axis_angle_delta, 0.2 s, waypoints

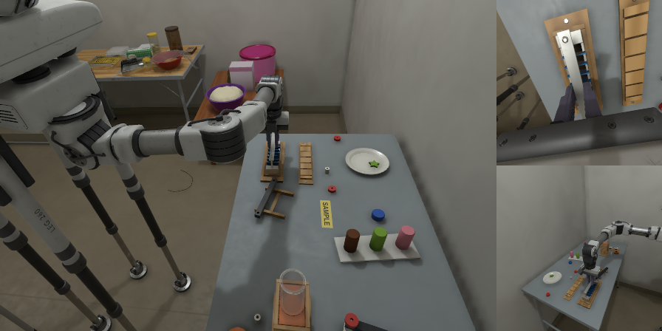R 597 408 88, 0 -1 -100, 98 21 -1, 15. Base. Camera 859 -423 736, -31 69 -65, 94 34 -9

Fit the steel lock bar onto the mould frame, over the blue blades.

position: 0.0 -0.1 -0.2; gripper: 0.0
base: 0.0 0.0 0.0
